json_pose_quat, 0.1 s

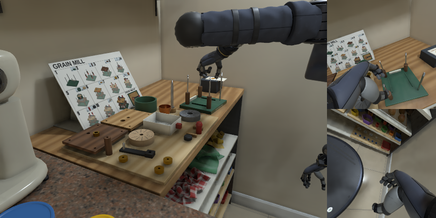R 96 -290 488, -37 0 -93, 93 0 -37, 60, tips 15 9 125, 21 84 126, 4 85 125, -12 85 122, -28 87 109. L 496 120 1078, 19 -31 -93, -92 -38 -6, 36, tips 15 -21 124, 24 -72 125, 7 -73 125, -10 -41 66, -21 -39 59. Camera -155 956 1308, 71 -61 -35, -65 -76 -1
{"right": {"position": [0.096, -0.290, 0.488], "rotation": [0.135, -0.695, -0.694, 0.133], "gripper": 0.060, "thumb": [0.015, 0.009, 0.125], "index": [0.021, 0.084, 0.126], "middle": [0.004, 0.085, 0.125], "ring": [-0.012, 0.085, 0.122], "little": [-0.028, 0.087, 0.109]}, "left": {"position": [0.496, 0.120, 1.078], "rotation": [0.078, 0.813, -0.552, 0.169], "gripper": 0.036, "thumb": [0.015, -0.021, 0.124], "index": [0.024, -0.072, 0.125], "middle": [0.007, -0.073, 0.125], "ring": [-0.010, -0.041, 0.066], "little": [-0.021, -0.039, 0.059]}}

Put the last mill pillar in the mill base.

{"right": {"middle": [0.004, 0.084, 0.125], "little": [-0.027, 0.087, 0.109]}, "left": {"position": [0.496, 0.141, 1.122], "rotation": [0.062, 0.845, -0.507, 0.158], "index": [0.024, -0.071, 0.125], "little": [-0.022, -0.039, 0.058]}}
